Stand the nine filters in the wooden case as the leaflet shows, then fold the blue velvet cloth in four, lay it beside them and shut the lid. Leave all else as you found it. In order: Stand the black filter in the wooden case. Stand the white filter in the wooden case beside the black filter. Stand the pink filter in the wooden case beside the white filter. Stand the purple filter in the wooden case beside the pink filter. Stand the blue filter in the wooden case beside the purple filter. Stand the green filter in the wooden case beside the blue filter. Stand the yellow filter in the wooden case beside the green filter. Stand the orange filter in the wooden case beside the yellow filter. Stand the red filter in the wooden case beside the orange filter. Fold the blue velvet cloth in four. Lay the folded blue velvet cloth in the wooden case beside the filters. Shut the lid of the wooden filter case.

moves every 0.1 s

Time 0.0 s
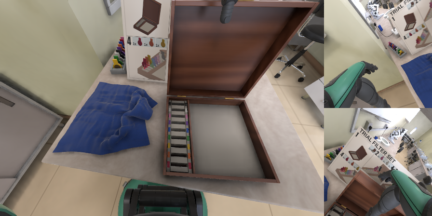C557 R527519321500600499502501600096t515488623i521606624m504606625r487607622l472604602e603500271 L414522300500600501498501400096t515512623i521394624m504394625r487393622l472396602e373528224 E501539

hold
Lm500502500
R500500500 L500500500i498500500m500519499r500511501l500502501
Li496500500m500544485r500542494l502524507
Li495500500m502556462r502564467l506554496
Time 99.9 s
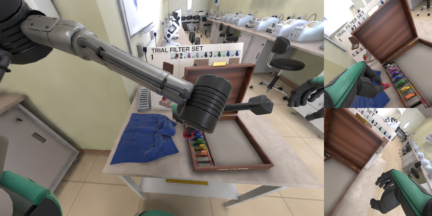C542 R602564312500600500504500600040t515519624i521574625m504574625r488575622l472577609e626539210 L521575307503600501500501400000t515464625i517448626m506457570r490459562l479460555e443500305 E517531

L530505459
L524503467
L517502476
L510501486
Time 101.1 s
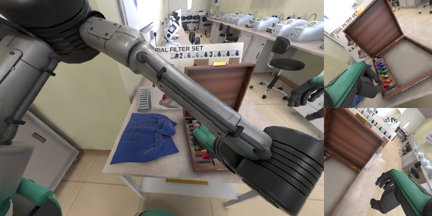C542 R602564312500600500504500600040t515519624i521574625m504574625r488575622l472577609e626539210 L532582292501600502506502400000t515464625i517448626m506457570r490459562l479460555e464501303 E517531

L499517500
L499514499e507502499
L499511500e505502499
L500510500
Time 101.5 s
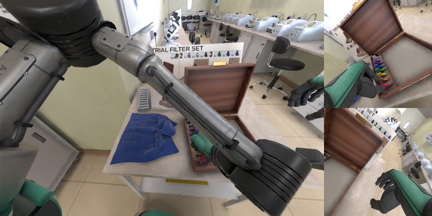C542 R602564312500600500504500600040t515519624i521574625m504574625r488575622l472577609e626539210 L532587292500600503507503400000t515464625i517448626m506457570r490459562l479460555e468503303 E517531

L500511500
L500510500
hold
hold
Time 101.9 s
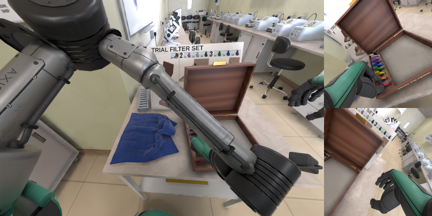C542 R602564312500600500504500600040t515519624i521574625m504574625r488575622l472577609e626539210 L532591292500600503507503400000t515464625i517448626m506457570r490459562l479460555e469505304 E517531

hold
L500500500t501496499
Lt500499499
Lt500501500i500499500
Lt500501500i500498501
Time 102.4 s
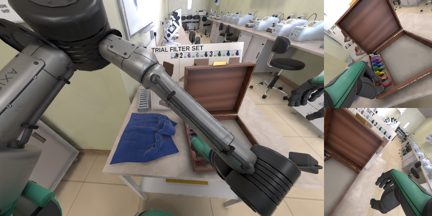C542 R602564312500600500504500600040t515519624i521574625m504574625r488575622l472577609e626539210 L532591292500600503507503400000t515466625i517449625m506457570r490459562l479460555e469505304 E517531

Lt500501500i499496501
Lt500502500i499495501
Lt501504499i499492500m500500501r500500501l500500501
Lt500503499i499492500m500500503r500500502l500500502
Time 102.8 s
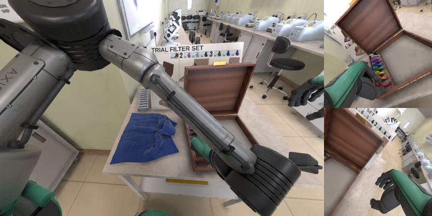C542 R602564312500600500504500600040t515519624i521574625m504574625r488575622l472577609e626539210 L532591292500600503507503400003t515469625i516445626m506457570r490459562l479460556e469505304 E517531

Lt500500499
Lt500497500i500497500r500500502l500500502
L500498500m500500502r500500502
L500492500t500497500
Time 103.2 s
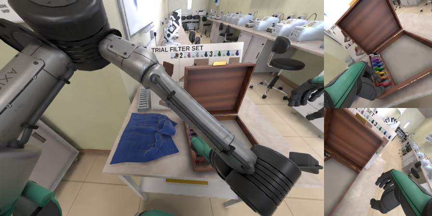C542 R602564312500600500504500600040t515519624i521574625m504574625r488575622l472577609e626539210 L532590292500600503507503400003t515467624i516441626m506457573r490459565l478460558e469505304 E517531

L499484500r500501501l500501501
L497475501r500501501
L495469503
L492465506l501500501e477483497
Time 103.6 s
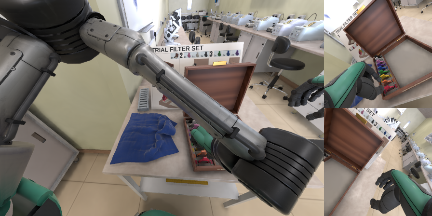C542 R602564312500600500504500600040t515519624i521574625m504574625r488575622l472577609e626539210 L531580293501600503507503400002t515466624i516440626m506457574r490460566l478461559e464501304 E517531

L490465508
L491471507
L493480505
L496490502
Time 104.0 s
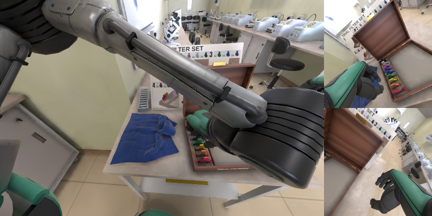C542 R602564312500600500504500600040t515519624i521574625m504574625r488575622l472577609e626539210 L527570295501600503507503400002t515466624i516440626m506457574r490460566l479461560e456497303 E517531

hold
hold
hold
hold
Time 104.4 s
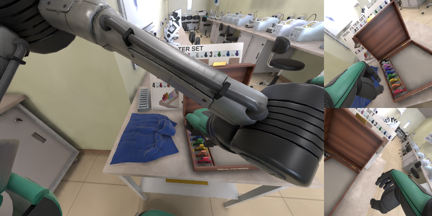C542 R602564312500600500504500600040t515519624i521574625m504574625r488575622l472577609e626539210 L527570295500600503507503400002t515466624i516440626m506457574r490460566l479461560e455497303 E517531

Lt499507502i499491502m499500507r500501502
Lt499522503i500475503m499494526r500501519l501503507
Lt500537501i503467501m498469545r498486543l500497530
Lt501539497i504466497m500445543r497449553l496470547
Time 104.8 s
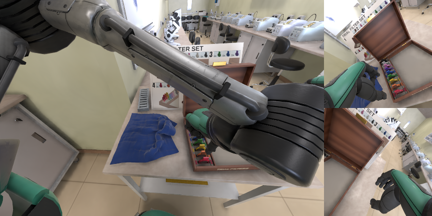C542 R602564312500600500504500600040t515519624i521574625m504574625r488575622l472577609e626539210 L527570295500600503507503400049t515492627i519413629m506443610r489457597l481463578e455497303 E517531

Li502475495m500445525r496435537l491442538
Lt500514497i502486497r500453514l491439514
Li502494498m499484499r501478499l497465498
Lr501490498l501487495
